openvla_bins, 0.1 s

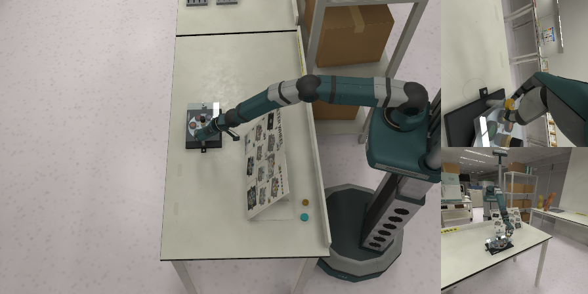R -82 -49 1889, -18 5 98, -90 40 -19, 13, tips 15 27 124, 15 67 126, 6 44 74. Base. Camera 2565, -6 -52 -85

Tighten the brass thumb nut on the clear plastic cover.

128 128 128 128 128 128 0 129 139 124 130 118 124 128 128 127 128 128 128
